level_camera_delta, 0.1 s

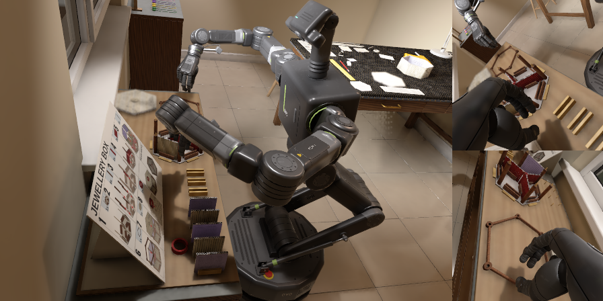R -66 691 1328, 0 100 0, -35 0 -94, 21, tips 15 29 124, 24 65 125, 6 65 125, -10 41 66, -21 39 60. L -43 635 810, -2 100 2, -13 2 -99, 17, tips 15 -31 124, 24 -63 125, 6 -63 125, -10 -40 66, -21 -39 60. Base. Camera 775, 9 61 79, 99 -14 0

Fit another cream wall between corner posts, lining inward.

R500500500500500500501t500499500i500500500m500500500r500500499l500500500 L528501449499488499501t500501500i500500500m500500500r500500500l500500500 B500500500
